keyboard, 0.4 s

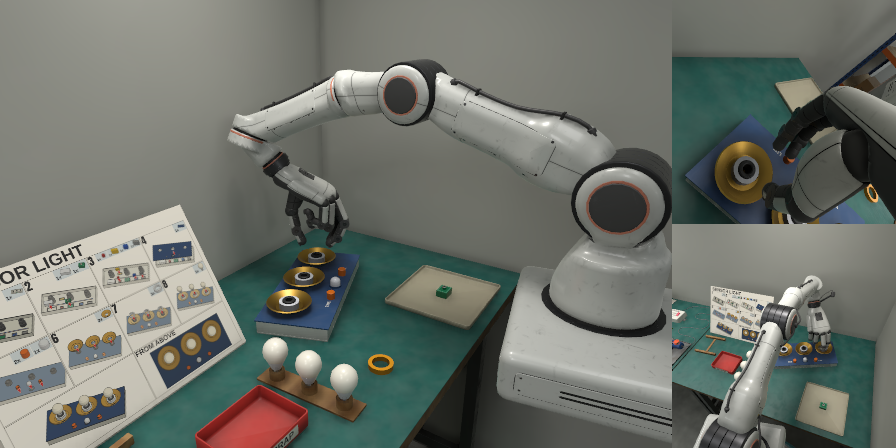R -54 483 1110, 1 100 -1, 100 -1 -3, 46, tips 21 33 176, 34 100 178, 9 100 177, -14 57 94, -30 55 84. Base. Camera 594, 0 37 93, 100 1 0

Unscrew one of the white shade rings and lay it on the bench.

> a3 w15 e2 x1
